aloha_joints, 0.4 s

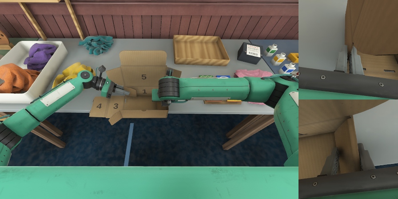R joints 70 31 -91 120 -137 89 -90, 520 -66 803, 45 0 -89, 0 -100 0, 37. L joints 41 43 -54 89 124 -60 101, 571 115 797, -8 -93 -35, -100 8 2, 5. Torso joints 561. Base. Head 0 54. Camera 126 1 1343, 59 0 -81, 0 -100 0
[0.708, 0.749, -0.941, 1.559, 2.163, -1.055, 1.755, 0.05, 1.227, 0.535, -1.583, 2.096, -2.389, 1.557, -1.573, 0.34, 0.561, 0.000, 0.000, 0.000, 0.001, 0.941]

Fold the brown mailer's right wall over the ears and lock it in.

[0.709, 0.746, -0.947, 1.558, 2.156, -1.053, 1.760, 0.00, 1.215, 0.573, -1.591, 2.104, -2.405, 1.517, -1.586, 0.18, 0.561, 0.000, 0.000, 0.000, 0.001, 0.941]
